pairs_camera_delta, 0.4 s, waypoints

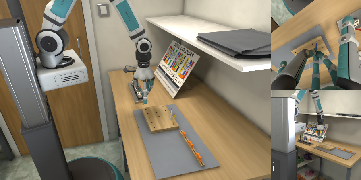R 47 13 986, 4 88 47, 95 -18 27, 1, tips 0 -7 148, 102 -33 138, 6 7 147, -5 8 149, -102 -33 138. Base. Camera 630, -4 -88 -48

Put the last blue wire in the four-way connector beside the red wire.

position x=-34 y=-52 z=+83 rotation rx=+0.2 ry=-6.0 rz=-3.4 grip=-1 thumb thumb_x=+0 thumb_y=+11 thumb_z=-6 index index_x=-1 index_y=+0 index_z=+1 middle middle_x=-5 middle_y=-6 middle_z=-5 ring ring_x=+5 ring_y=-11 ring_z=-6 little little_x=+10 little_y=+3 little_z=+6
